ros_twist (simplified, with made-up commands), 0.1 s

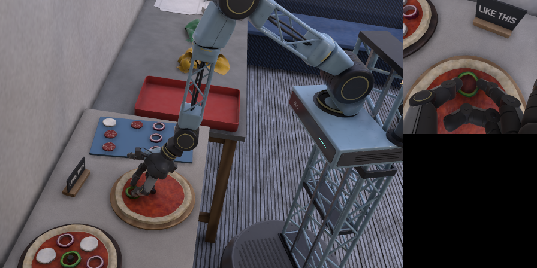R 739 1 53, 56 -5 -83, -9 -100 0, 28, tips 0 -28 176, 30 128 154, 0 24 181, -30 -25 119. Camera 908 1061 1162, -26 -74 -62, -96 24 12

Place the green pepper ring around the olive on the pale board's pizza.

twist: {linear: {x: 0.000, y: 0.000, z: 0.011}, angular: {x: 0.00, y: 0.00, z: 0.00}}
gripper: {position: 0.014}
thumb: {thumb_x: 0.000, thumb_y: 0.000, thumb_z: 0.000}
index: {index_x: 0.000, index_y: 0.000, index_z: 0.000}
middle: {middle_x: 0.000, middle_y: 0.000, middle_z: 0.000}
ring: {ring_x: 0.000, ring_y: 0.000, ring_z: 0.000}
